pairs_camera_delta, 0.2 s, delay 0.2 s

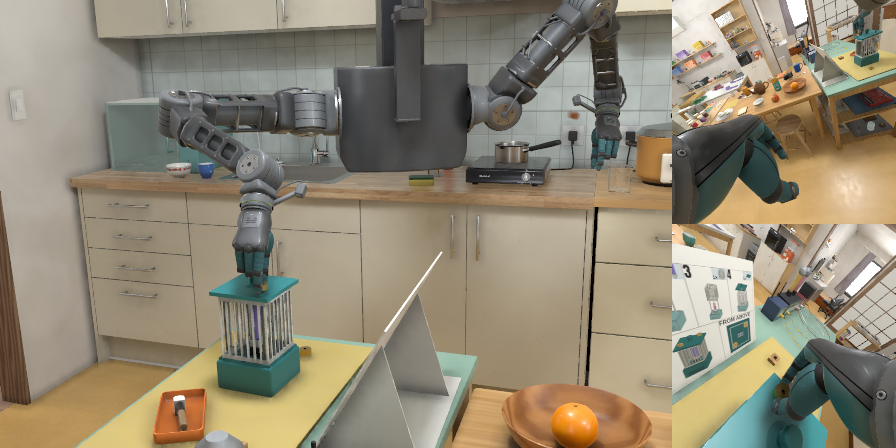R -142 112 1328, 3 97 24, -13 24 -96, 10, tips 16 29 125, 15 64 126, 7 45 63, -10 43 56. L 716 -164 1931, -14 96 24, 9 -23 97, 23, tips 15 -20 124, 15 -73 125, 7 -43 74, -10 -40 66. Base. Camera 644, -3 -97 -23

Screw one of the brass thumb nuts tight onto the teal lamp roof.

R: position x=+1 y=+2 z=+1 rotation rx=+1.5 ry=+52.1 rz=+12.8 grip=-10 thumb thumb_x=+1 thumb_y=+16 thumb_z=-4 index index_x=+3 index_y=-16 index_z=-5 middle middle_x=+0 middle_y=+0 middle_z=+0 ring ring_x=+0 ring_y=+0 ring_z=+0 | L: position x=+1 y=+0 z=+0 grip=+1 thumb thumb_x=+0 thumb_y=+0 thumb_z=+0 index index_x=+0 index_y=+0 index_z=-1 middle middle_x=+0 middle_y=+0 middle_z=+0 ring ring_x=-1 ring_y=+0 ring_z=+0 | base forward=+0 left=+0 turn_left=+0.0
